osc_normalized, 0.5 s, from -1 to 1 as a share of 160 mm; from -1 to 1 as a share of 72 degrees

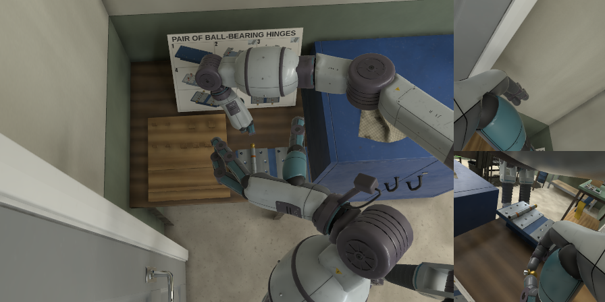R 687 -405 70, -16 -15 -98, -65 76 -2, 1, tips 24 41 133, 27 70 135, 9 55 79. L 617 -146 707, 43 -82 -37, -85 -51 15, 119, tips 21 14 152, 30 -130 154, 6 -130 154. Base. Camera 602 88 1385, 8 -27 -96, -96 -29 0

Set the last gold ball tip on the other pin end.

[0.054, 0.037, 0.054, 0.004, 0.000, -0.472, 1.00, 0.000, 0.000, 0.000, 0.000, 0.000, 0.000, 0.000, 0.000, 0.000, 0.000, 0.000, 0.000, 0.000, 0.000, 0.000, -1.00, 0.000, 0.000, 0.000, 0.000, 0.000, 0.000, 0.000, 0.000, 0.000, 0.000, 0.000, 0.000]
